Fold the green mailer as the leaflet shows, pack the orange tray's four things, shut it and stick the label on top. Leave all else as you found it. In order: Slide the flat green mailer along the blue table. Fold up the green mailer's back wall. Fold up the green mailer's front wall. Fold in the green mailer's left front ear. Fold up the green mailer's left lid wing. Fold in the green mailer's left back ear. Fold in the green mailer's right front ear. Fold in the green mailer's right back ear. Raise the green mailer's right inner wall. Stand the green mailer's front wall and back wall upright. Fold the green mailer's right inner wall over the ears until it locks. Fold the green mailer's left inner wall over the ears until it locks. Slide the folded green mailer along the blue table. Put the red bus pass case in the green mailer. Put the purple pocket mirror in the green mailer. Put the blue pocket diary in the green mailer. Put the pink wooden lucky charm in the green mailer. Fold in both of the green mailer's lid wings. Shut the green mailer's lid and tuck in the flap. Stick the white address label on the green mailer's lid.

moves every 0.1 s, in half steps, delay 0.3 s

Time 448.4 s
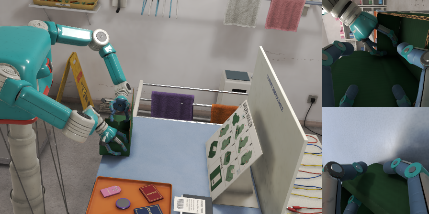C529 R479756622569573496453549573044t500477623i523500623m500534624r475500623e444689558 L471740665500514401429569510078t500546623i546500623m500454624r455500623e435679752

R498528499m500491499
R499528497m500492499r502500500 Lr487500499
Rm500492499
Rm500492499
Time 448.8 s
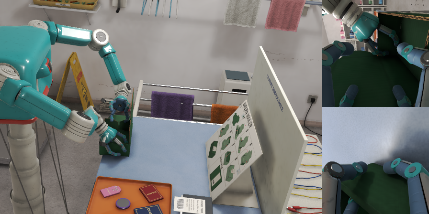C529 R479757623566575496451547573040t500477623i523500623m500530624r476500623e444690558 L471740665500514401429569510078t500546623i546500623m500454624r454500623e435679752

Rm500491498
R503526495m500491498
Rm500490498r501500500
R503526495r501500500
Rm500489497r499500500 Lr489500499
